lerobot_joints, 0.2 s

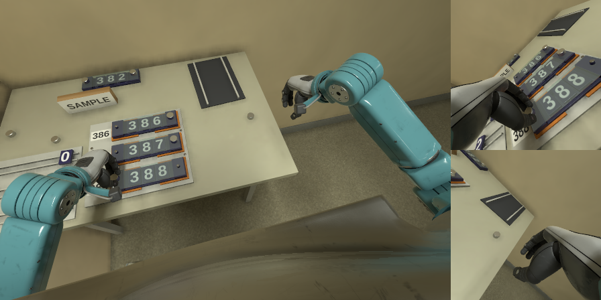R joints 14 42 -12 126 27 -84 31, 452 -291 97, 0 0 -100, 100 0 0, 30, tips 15 24 124, 21 69 126, 4 69 125. L joints 0 25 -17 134 5 -84 28, 393 214 50, 2 0 -100, -100 2 -2, 14, tips 14 -31 124, 21 -60 125, 5 -62 125. Torso joints 300. Base. Camera 133 -17 556, 46 -12 -88, -25 -97 0
{"right_j1.pos": 14.3, "right_j2.pos": 41.6, "right_j3.pos": -12.0, "right_j4.pos": 126.1, "right_j5.pos": 27.3, "right_j6.pos": -83.8, "right_j7.pos": 31.3, "right_grip.pos": 31, "right_thumb_x.pos": 15.3, "right_thumb_y.pos": 23.9, "right_thumb_z.pos": 124.2, "right_index_x.pos": 20.7, "right_index_y.pos": 69.0, "right_index_z.pos": 125.7, "right_middle_x.pos": 3.7, "right_middle_y.pos": 69.1, "right_middle_z.pos": 124.9, "left_j1.pos": 0.5, "left_j2.pos": 25.0, "left_j3.pos": -16.5, "left_j4.pos": 133.9, "left_j5.pos": 5.4, "left_j6.pos": -83.7, "left_j7.pos": 28.1, "left_grip.pos": 15, "left_thumb_x.pos": 14.5, "left_thumb_y.pos": -31.4, "left_thumb_z.pos": 124.1, "left_index_x.pos": 21.2, "left_index_y.pos": -59.6, "left_index_z.pos": 125.2, "left_middle_x.pos": 4.5, "left_middle_y.pos": -61.8, "left_middle_z.pos": 125.1, "t1.pos": 299.6, "forward.pos": 0.0, "left.pos": 0.0, "turn_left.pos": 0.0}

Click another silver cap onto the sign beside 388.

{"right_j1.pos": 14.3, "right_j2.pos": 41.6, "right_j3.pos": -12.0, "right_j4.pos": 126.1, "right_j5.pos": 27.3, "right_j6.pos": -83.8, "right_j7.pos": 31.3, "right_grip.pos": 31, "right_thumb_x.pos": 15.1, "right_thumb_y.pos": 23.7, "right_thumb_z.pos": 124.3, "right_index_x.pos": 20.7, "right_index_y.pos": 68.9, "right_index_z.pos": 125.7, "right_middle_x.pos": 3.7, "right_middle_y.pos": 69.1, "right_middle_z.pos": 124.9, "left_j1.pos": 0.1, "left_j2.pos": 25.0, "left_j3.pos": -16.6, "left_j4.pos": 133.9, "left_j5.pos": 5.2, "left_j6.pos": -83.3, "left_j7.pos": 28.2, "left_grip.pos": 0, "left_thumb_x.pos": 14.4, "left_thumb_y.pos": -38.8, "left_thumb_z.pos": 122.2, "left_index_x.pos": 20.9, "left_index_y.pos": -56.2, "left_index_z.pos": 124.2, "left_middle_x.pos": 4.2, "left_middle_y.pos": -58.2, "left_middle_z.pos": 124.3, "t1.pos": 299.5, "forward.pos": -0.1, "left.pos": 0.0, "turn_left.pos": 0.0}
